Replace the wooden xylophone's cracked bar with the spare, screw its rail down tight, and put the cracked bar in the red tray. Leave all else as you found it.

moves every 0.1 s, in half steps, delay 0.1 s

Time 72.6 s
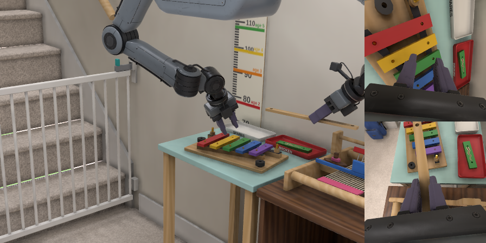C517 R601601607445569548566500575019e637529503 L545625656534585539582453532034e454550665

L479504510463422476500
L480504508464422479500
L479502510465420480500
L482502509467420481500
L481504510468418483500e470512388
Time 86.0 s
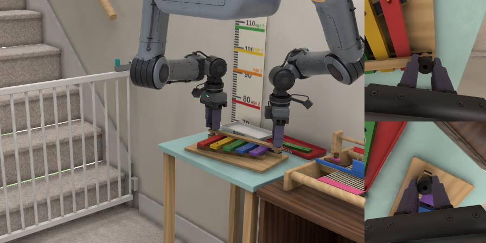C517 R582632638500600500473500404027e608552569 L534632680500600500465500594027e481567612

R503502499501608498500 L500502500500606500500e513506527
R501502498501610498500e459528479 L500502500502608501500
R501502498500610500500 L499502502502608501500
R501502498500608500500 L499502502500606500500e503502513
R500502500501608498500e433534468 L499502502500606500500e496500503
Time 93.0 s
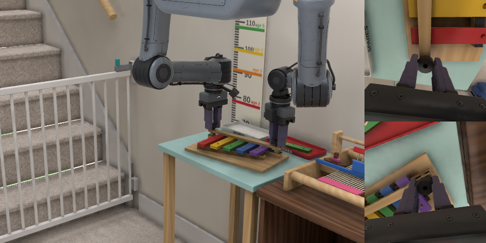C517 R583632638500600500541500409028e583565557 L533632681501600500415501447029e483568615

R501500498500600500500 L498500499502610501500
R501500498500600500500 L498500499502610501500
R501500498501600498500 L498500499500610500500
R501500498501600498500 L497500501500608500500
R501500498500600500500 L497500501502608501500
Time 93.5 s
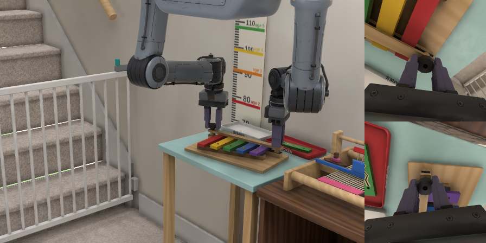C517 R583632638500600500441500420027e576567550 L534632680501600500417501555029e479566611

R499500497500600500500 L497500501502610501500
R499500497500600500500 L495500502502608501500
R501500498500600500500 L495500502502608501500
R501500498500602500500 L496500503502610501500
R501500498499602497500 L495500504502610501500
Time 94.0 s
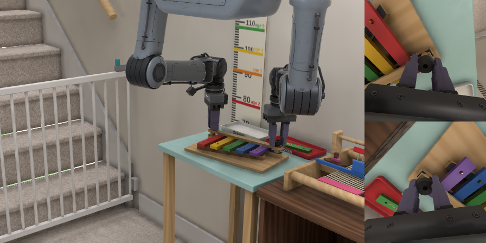C517 R583633638500600500400500493027e574568548 L534632680500600500495500600029e478566610

R501500498498600499500 L495500504502608501500
R500500500500600500500 L495500504502608501500
R500500500501600498500 L495500504500608500500
R500500500498600499500 L495500504501608498500
R500500500500600500500 L497500505503610499500
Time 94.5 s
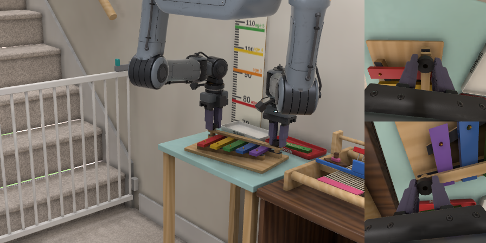C517 R583633638500600500438500578027e572567549 L534632680500600499583500555029e480566610

R500500500501600498500 L497500505503610499500
R500500500498598499500 L497500505500608500500
R500500500498598499500 L499500506500608500500
R499500502500600500500 L499500506501610498500
R499500502500600500500e491496518 L499500506501610498500
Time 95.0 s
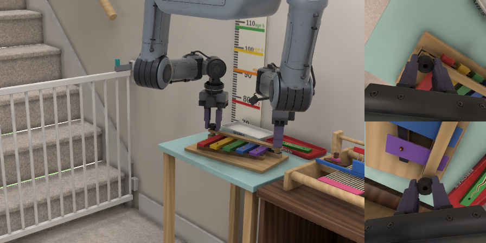C517 R583633637500600500529500596027e569567553 L533633680500600500590500456029e483567615

R499500502498598499500e498498508 L499500506501608498500e503502520
R499500502500576500500e502500501 L500500504500584500500
R499500502500536500500 L500500504500540500500
hold
hold
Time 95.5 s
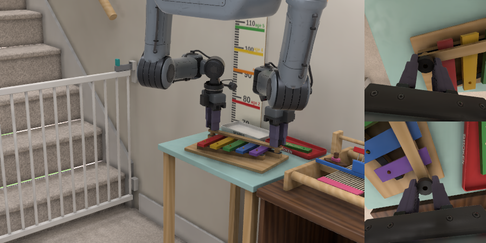C517 R583633637500600500580500560027e568566555 L533633680500600500540500408029e485568619

hold
hold
hold
R500500504
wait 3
R498500504500500500511 L501500503500500500510
L501500503501500498509
hold
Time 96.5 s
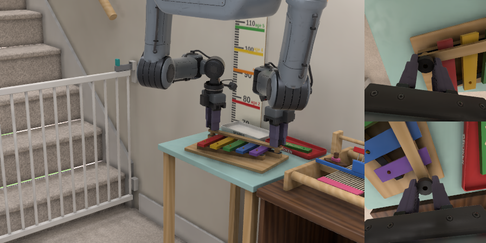C517 R583633637501600500580499560027e568566555 L533633680500600500540500408029e485568619

L501500503500500500500
hold
hold
R501500498499482502500 L500500500500482500500
R501500498499436502500 L500500500500438500500
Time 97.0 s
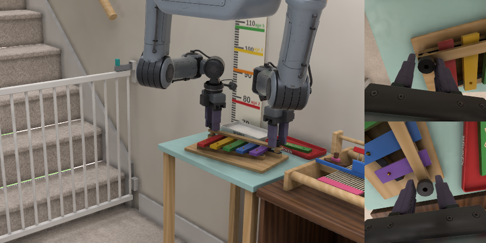C517 R582633638500600500579500561038e568566555 L533633681500600500542500409038e484568619

R500500500500400500500 L500500500501402498500
R501500498500386500500 L501500498501388498500
R500500500499384502500 L500500500500386500500
R502500501499384502500 L500500500500386500500
R500500500502386501500 L500498500500388500500
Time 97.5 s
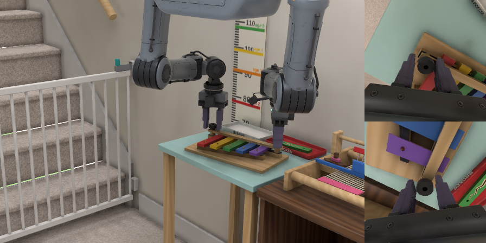C517 R583633638500600499493501600038e572567550 L533633681500600500598500482038e481567613

R498500499502386501500 L500500500500388500500
R500500500500386500500 L500500500500388500500
R501498503500386500500 L499500502500388500500
R500500500499386502500 L502500501500386500500
R501500498499386502500 L501500498500388500500
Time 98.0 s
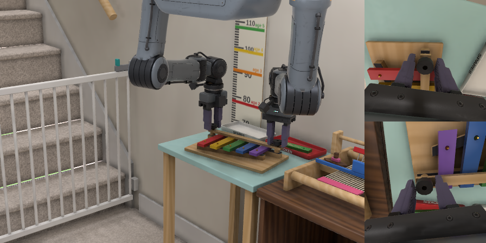C517 R583632638501600500408501539038e574568549 L533633681501600500561500579038e479566610

R500500500501384503500 L500500500500388500500
R499500502501384503500 L499500502500386500500
R499500502500386500500 L499498502500386500500
R500498500500386500500 L500498500500388500500
R500500500499384502500 L500500500500388500500
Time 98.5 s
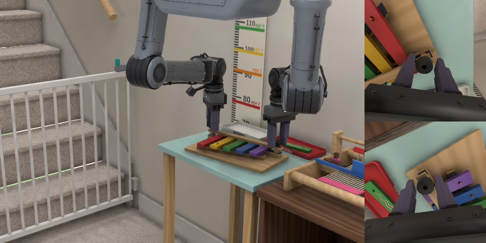C517 R583633638500600500418500443038e576567551 L533632681501600500468500595038e478566609

R500500500499386502500 L500500500500388500500
R500500500500386500500e531488527 L502500501500388500500e510504521
R500500500502384501500 L502500501499388502500
R504500502499386502500 L502500501498386499500
R500500500499386502500e521490520 L500500500500386500500
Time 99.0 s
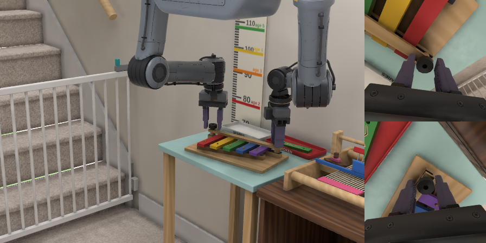C517 R582632638500600500515500401038e584565557 L534632681500600501401500516038e480567613

R498498499499386502500e501498503 L498500499499388502500
R499500497499386502500e497500501 L497500501500388500500
R499500502500404500500e502500501 L500500500498406499500
R502500501500448500500 L503500499498450499500e503502508
hold
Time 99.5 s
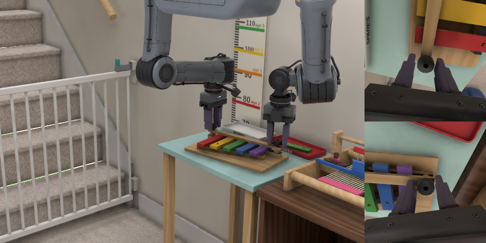C517 R583632638500600499593500463038e587563560 L534632680501600500436501423038e486568617

hold
hold
hold
hold
hold
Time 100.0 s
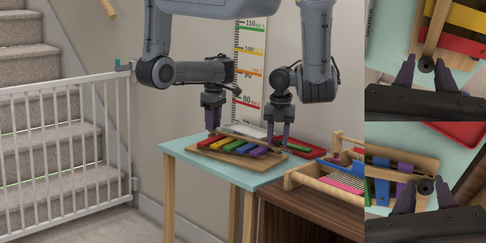C517 R583632638500600499595500469038e587563560 L534632681501600500440501420038e485568617

R501500498
hold
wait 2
R500500500500500500462 L500500500500500500462
hold
hold
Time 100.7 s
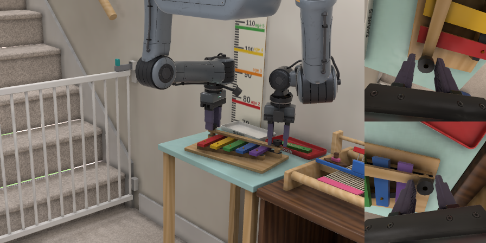C517 R583632638500600499595500469038e587563560 L534632681501600500440501420038e485568617

hold
hold
hold
R500500500500516500500 L499500502502516501500
R500500500500556500500 L499500502502560501500
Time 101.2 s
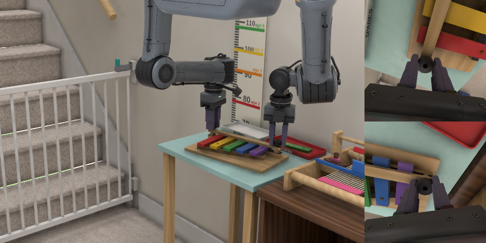C517 R583632638500600499594500465028e586564560 L534632680500600500437501423028e484568617

R500500500501588498500 L499500502500596500500
R500500500501600498500 L500500500500606500500
R500500500500602500500 L500500500502608501500
R500500500500604500500 L500500500502608501500
R500500500500604500500 L498500499500608500500
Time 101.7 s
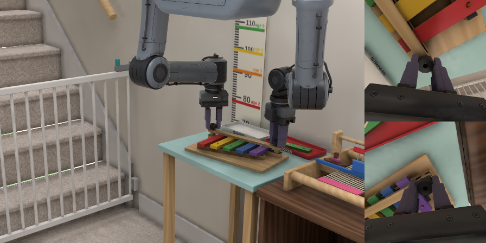C517 R583632638500600500538500408028e580566554 L534632681500600500400500499027e480567614

R498500499500602500500 L498500499500610500500
R498500499500602500500 L498500499502610501500
R498500499500602500500 L498500499502608501500
R498500499498602499500 L497500501500608500500
R500500500498602499500 L497500501500610500500
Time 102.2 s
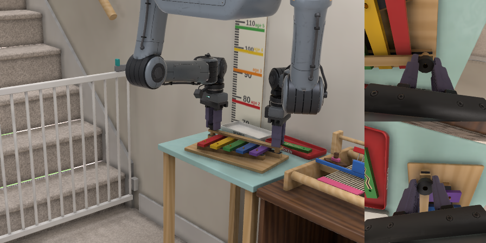C517 R583632638500600500444500417028e575567550 L534632680500600500449500586027e478566611

R500500500500602500500 L497500501502610501500
R500500500500602500500 L497500501502608501500
R500500500500602500500 L496500503502608501500
R500500500500602500500 L496500503502608501500
R500500500498600499500 L498500504502608501500
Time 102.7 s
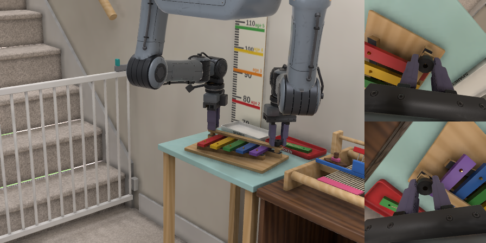C517 R583633638500600500400500501028e573568548 L534632680500600500548500588027e479566610

R500500500498600499500 L498500504502608501500
R500500500500602500500 L498500504503608499500
R500500500500602500500 L498500504503608499500
R500500500498600499500 L498500504503610499500
R500500500498600499500 L500500504503610499500
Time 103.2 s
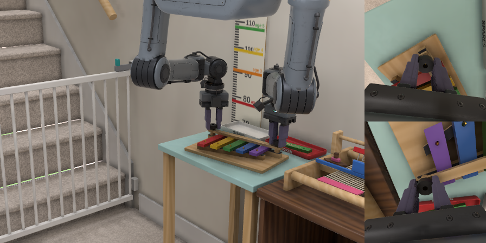C517 R583633638499600500445500584028e571567550 L534633680500600500600500503027e481567612

R500500500498602499500e486494527 L500500504503608499500e502502519
R500500500498602499500 L500500504501608498500
R500500500498600499500e494496512 L500500504501608498500
R500500500500600500500e499500502 L500500504501608498500e500502527
R500500500500586500500e500500500 L501500503501592498500
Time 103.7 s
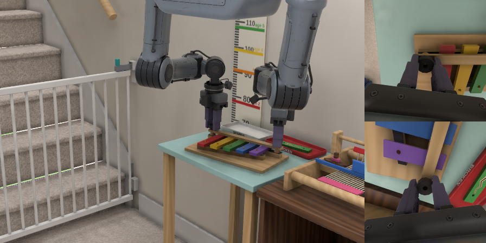C517 R583633638500600500539500592028e568566555 L533633680500600500553500415027e484568617

R500500500500546500500 L501500503501550498500
hold
hold
R500500500500500500510 L501500503501500498511
hold
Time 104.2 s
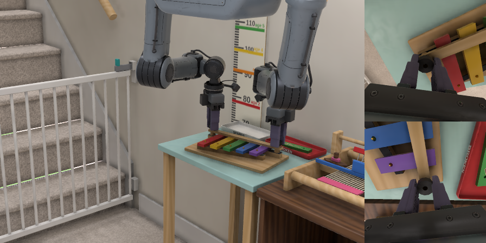C517 R583633638500600500564500577028e568566555 L533633680500600500523500403027e484568620

hold
L501500503500498500500
hold
hold
hold
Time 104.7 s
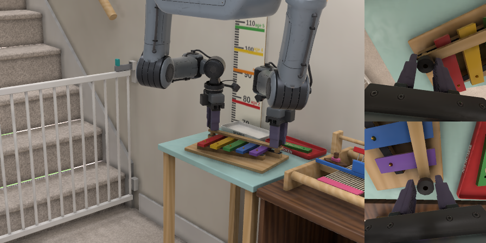C517 R583633637500600500564500576038e568566555 L534633680500600500523500403038e484568620

hold
R500500500500496500500 L501500498500496500500
R500500500500460500500 L500500500500464500500
R500500500500414500500 L500500500500420500500
R501500498500390500500 L501502498501398498500
